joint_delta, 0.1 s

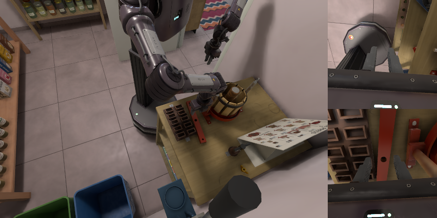R joints 80 34 -114 98 -62 -12 3, 420 -141 849, 0 0 -100, 49 87 0, 45. L joints 89 58 -126 132 -61 -24 -143, 279 212 895, 0 0 -100, 86 -50 0, 22. Torso joints 821. Base. Camera 481 -615 1618, -25 42 -87, 79 61 6

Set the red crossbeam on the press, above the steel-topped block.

R458482503440525488544500 L500500500501500499501500 B500500500
